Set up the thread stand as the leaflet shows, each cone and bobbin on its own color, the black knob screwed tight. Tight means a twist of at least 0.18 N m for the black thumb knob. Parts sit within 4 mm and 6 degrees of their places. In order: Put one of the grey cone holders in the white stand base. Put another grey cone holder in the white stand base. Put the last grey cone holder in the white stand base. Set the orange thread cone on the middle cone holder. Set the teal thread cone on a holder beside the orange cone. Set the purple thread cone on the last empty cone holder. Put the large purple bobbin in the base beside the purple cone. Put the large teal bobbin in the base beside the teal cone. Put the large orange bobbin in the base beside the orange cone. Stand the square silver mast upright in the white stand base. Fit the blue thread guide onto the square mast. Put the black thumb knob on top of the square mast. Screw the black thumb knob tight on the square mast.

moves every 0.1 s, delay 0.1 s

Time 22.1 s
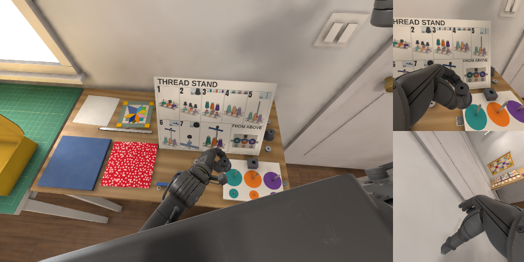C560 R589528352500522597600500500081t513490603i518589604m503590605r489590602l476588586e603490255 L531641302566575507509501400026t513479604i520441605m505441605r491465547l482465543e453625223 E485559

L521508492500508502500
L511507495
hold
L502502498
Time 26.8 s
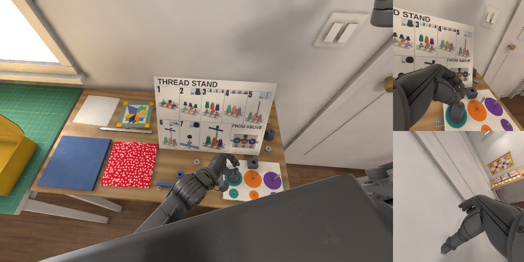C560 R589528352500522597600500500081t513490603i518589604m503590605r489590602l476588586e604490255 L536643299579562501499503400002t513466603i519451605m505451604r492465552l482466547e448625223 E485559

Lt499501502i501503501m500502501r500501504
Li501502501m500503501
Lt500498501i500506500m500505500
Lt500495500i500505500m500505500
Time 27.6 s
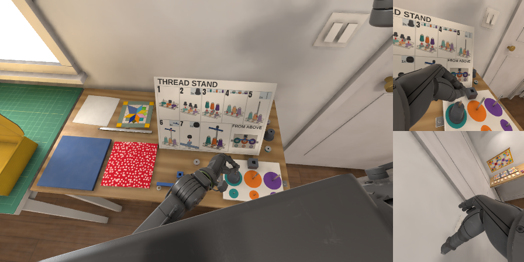C560 R588531353498524597600507501081t513490603i518589604m503590605r489590602l476588586e604491256 L536643299579561501499503400000t512464604i519459605m505457604r492466555l482467549e448625223 E485559

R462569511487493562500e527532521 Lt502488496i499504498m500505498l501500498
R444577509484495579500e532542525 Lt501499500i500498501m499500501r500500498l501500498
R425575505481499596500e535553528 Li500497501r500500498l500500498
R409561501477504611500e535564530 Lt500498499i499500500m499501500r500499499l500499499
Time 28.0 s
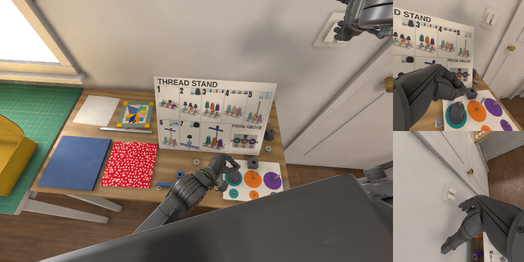C560 R573555356472526592567574500081t513490603i518589604m503590605r489590602l476588586e614502264 L536642299579561501499503400000t513463604i521458606m505457606r492467552l483467546e448625222 E485559

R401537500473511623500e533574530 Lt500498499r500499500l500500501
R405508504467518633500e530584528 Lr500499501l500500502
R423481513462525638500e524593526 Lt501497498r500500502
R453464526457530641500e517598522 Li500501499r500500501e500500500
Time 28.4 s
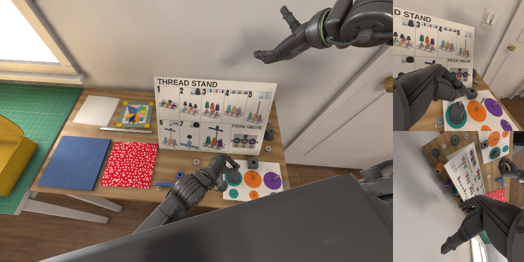C560 R547563357461509592461588475081t513490603i518589604m503590605r489590602l476588586e621518271 L536642299579561501499503400000t512464604i520458605m505457605r492466552l482467547e447625222 E485559

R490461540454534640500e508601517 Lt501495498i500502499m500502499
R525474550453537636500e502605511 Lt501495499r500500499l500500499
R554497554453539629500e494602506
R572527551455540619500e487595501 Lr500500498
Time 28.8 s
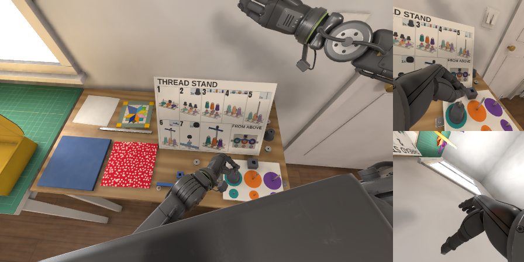C560 R543553369483515597409459490081t513490603i518589604m503590605r489590602l476588586e625546276 L536643299579561501499503400000t512464604i520460605m505458605r492466552l482467547e447625222 E485559

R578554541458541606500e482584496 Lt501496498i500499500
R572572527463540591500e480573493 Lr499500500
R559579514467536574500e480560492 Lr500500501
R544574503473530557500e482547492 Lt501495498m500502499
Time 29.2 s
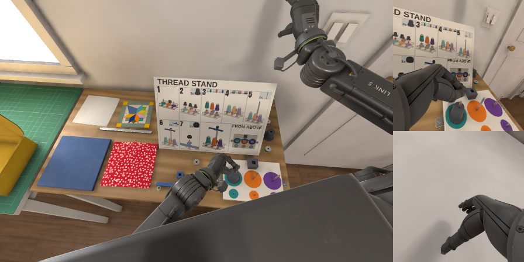C560 R568571382488546588510413548081t513490603i518589604m503590605r489590602l476588586e620577275 L536643299579561501499503400000t512465604i520460605m505458605r491466552l482467547e447625222 E485559

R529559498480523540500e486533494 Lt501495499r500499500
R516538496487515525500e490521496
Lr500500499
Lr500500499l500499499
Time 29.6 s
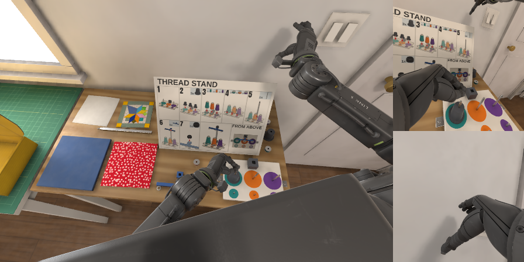C560 R575586381486557581547432556081t513490603i518589604m503590605r489590602l476588586e617584274 L536642299579561501499503400000t512465604i520460605m505458605r492465552l482467547e447625222 E485559

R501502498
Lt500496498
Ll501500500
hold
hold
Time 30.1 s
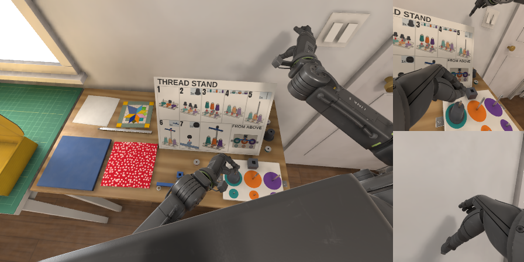C560 R576587381487558580550434556081t513490603i518589604m503590605r489590602l476588586e616585274 L536643299579561501499503400000t512465604i520460605m505458605r492465551l482466546e447625222 E485559

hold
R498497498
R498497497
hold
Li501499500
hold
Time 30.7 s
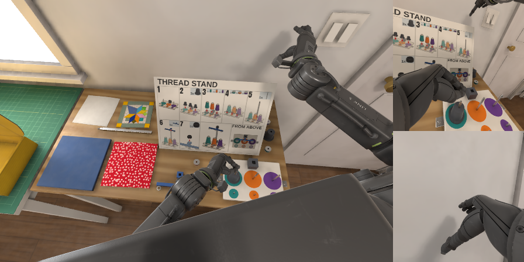C560 R575587381487558580550434556081t513490603i518589604m503590605r489590602l476588586e616585273 L536643299579561501499503400000t512465604i520460605m505458605r492465551l482466546e447625222 E485559

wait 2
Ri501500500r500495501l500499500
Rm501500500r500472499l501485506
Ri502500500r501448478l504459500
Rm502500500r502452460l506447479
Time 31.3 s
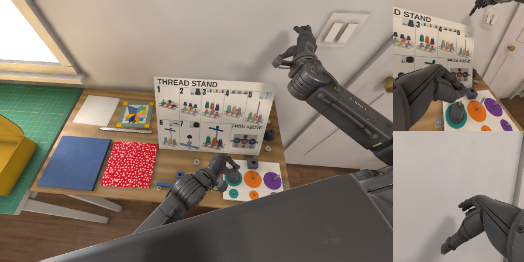C560 R575587381487558580550434556081t513490603i519589604m504590605r490574603l477580589e616585273 L536643299579561501499503400000t512465604i521460605m505458605r492465551l482466546e447625222 E485559

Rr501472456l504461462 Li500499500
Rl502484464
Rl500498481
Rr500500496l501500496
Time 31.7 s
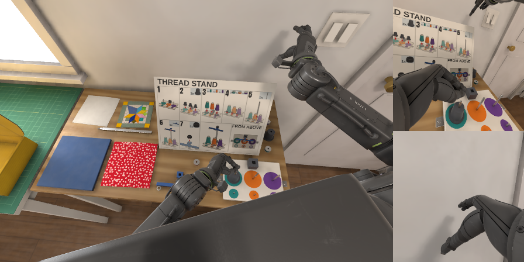C560 R575587381487558580550434556081t513489603i520589604m505590605r491534558l482533554e616585273 L536643299579561501499503400000t512465604i520460605m505458605r492465551l482466546e447625222 E485559

R498497496498499503500t500505501i500492501m500495500l500500498 L494500500500499501500t500498499i501497501m500499500
R496492491493497508500t500510501i500487501m500489500 L484501503499498505500t500509501i502487503m500489502r500500502l500500501
R495488486489494514500t500511501i500486501m500488500 L472502506499496509500t500523501i503476502m500479502l500501502
R495486481486493517500t500513500i500489500m500488500 L459503511498493513500t500527500i501473500m500477500l500501503
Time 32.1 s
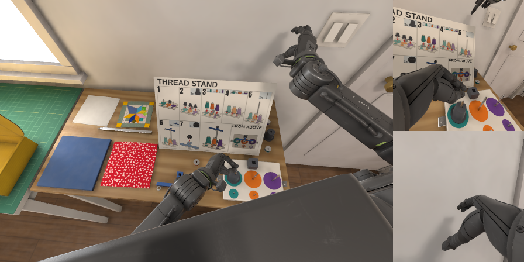C560 R575586380483560578552438559072t513496604i520579605m505583605r491534555l482533551e617584273 L534643300578563502500502400001t512468604i521455606m505453606r492465552l482466546e447625222 E485559

R495486477485492519500t500511500i500496500m500489500 L453503514498491514500i501480499m500483499r500500502
R498488473484493520500t500505500i500496500m500495500 L452503516497489515500i498488498m500489499
R503493468483494520500t500502500i500501500 L459503514498489512500t500504500r500500502l500500501
R512499461483496519500t500506500i500497500m500499500l501500499 L473502509498492509500l500500501
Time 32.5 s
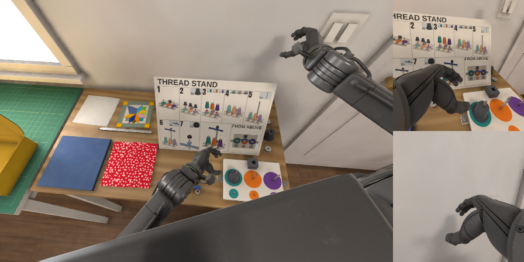C560 R574583372463567565558462572053t513507604i520571606m505572605r491534555l482533551e624573268 L519644305567574507511500401049t512492604i521430606m505431606r492465554l482467549e443625221 E485559

R521510456484500516500t500501500i500499500m500498500 Lt501500501i499500500
R528524454486504512500t500505500i500498500m500497500 L495500501t501499501m500500499r500501501
R529539456488507508500t500499500m500499500e491528447
R524552460489510505500e488527451 Lt500499500
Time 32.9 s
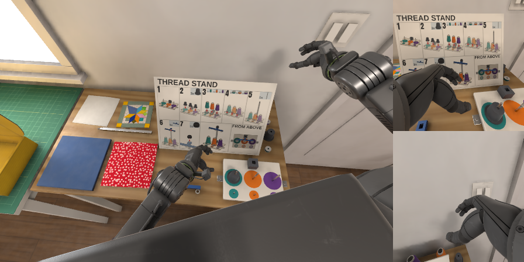C560 R580588359453569555563483576047t513510605i520570606m505570605r491534555l482533550e623580253 L515645306563577509514500401049t513492605i520430606m505430605r492466555l482467550e443625221 E485559

R518562466490511502500e485526459
R512569471490512501500e482527467
R508572476491513500500e480529474
R504574479491513499500e477531479
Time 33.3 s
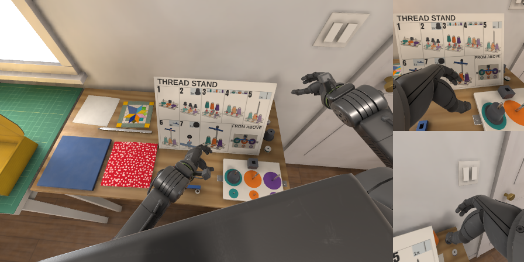C560 R585605350457573553571491570048t513509605i520570606m505570605r491534555l482533550e620586244 L515645307563577509515500401048t513491605i520430606m505430605r492466556l482467550e443625222 E485559

R502575481492513499500e474533483
R500575483492512499500e471534486
R499575483492512499500e468534488
R498574484492512499500e466533490
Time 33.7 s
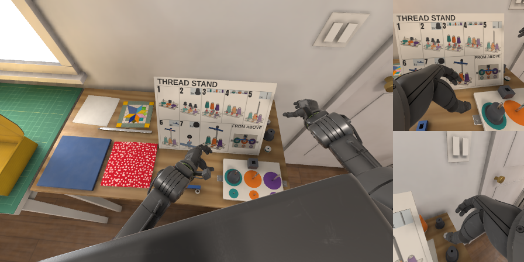C560 R587631344465578552581497559048t513509605i520570606m505570605r491534555l482533550e610599237 L515645307563577509515500401048t513491605i520430606m505430605r492466556l482467550e443625222 E485559

R498569485493511498500e467530493
R497559488494510499500e471525496
R498545491495507499500
R498530494
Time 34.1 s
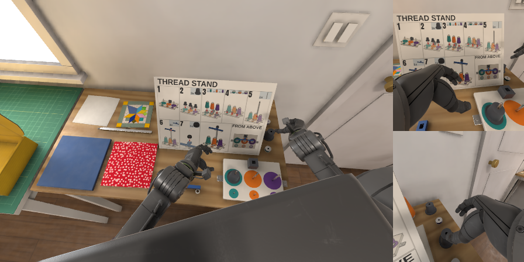C560 R587649341471582550586499551048t513509605i520570606m505570605r491534555l482533550e603605235 L515645307563577509515500401048t513491605i520430606m505430605r492466556l482467550e443625222 E485559

R499517497498503499500
hold
R499503498
hold
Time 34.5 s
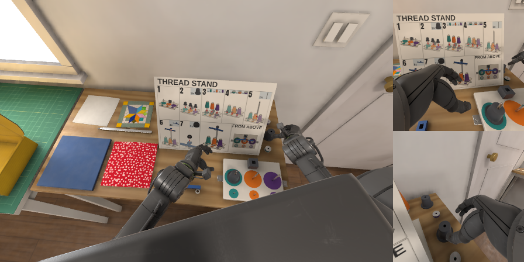C560 R587655340474583549588500548048t513509605i520570606m505570605r491534555l482533550e598609235 L515645307563577509515500401048t513491605i520430606m505430605r492466556l482467550e443625222 E485559

hold
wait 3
R496509505
R493520511
R491527515
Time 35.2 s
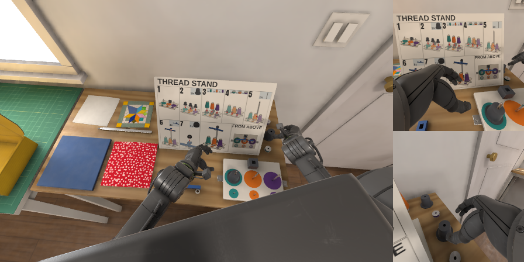C560 R587655340474583549588500548048t513509605i520570606m505570605r491534555l482533550e598609235 L515645307563577509515500401048t513491605i520430606m505430605r492466556l482467550e443625222 E485559

R490528515t500503500i500498500m500497500
R491523512i500499500m500499500
R493517509t500512499i500495500m500494499r500500499l500500499
R496510505t500502500i500497500m500497500r500499500l500500501
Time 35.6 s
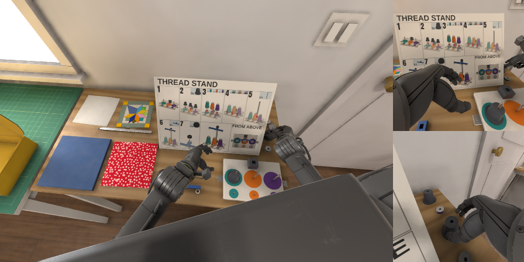C560 R584664345474583549588500548046t513511605i520569606m505568605r491534555l482533550e593613240 L515645307563577509515500401048t513491605i520430606m505430605r492466556l482467550e444625221 E485559

Rt500508499i500495499m500495499l500500499
Rt500496500i500499499m500500501r500500501l500500501
Rt500501500i500497500m500498500
Rt500503500i500496500m500496500
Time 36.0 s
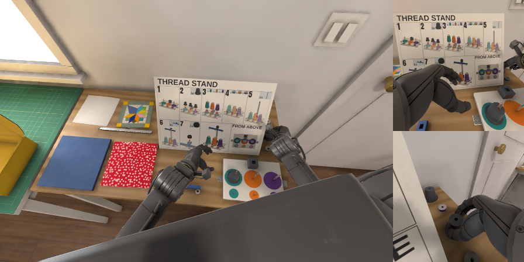C560 R583666346474583549588500548036t513516604i520564605m505565605r491533555l482533550e591615241 L515645307563577509515500401048t513491605i520430606m505430605r492466556l482467550e444625222 E485559

Rt500504501m500495500
Rt500504500i500496500m500495500
Rt500499500i500496500m500500501
Rm500501500
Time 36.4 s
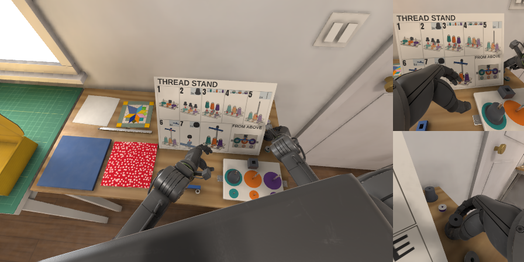C560 R583666346474583549588500548030t513518605i520560605m505561605r491534556l482533550e591615241 L515645307563577509515500401048t513491605i520430606m505430605r492466556l482467550e444625222 E485559

Rt500501500i500501500m500499500
Rt501512498i500498499m500494498r500500499l500500499
Rt501518496i499495499m500491497r500500497l501500498
Rt501514497i499494499m500493498
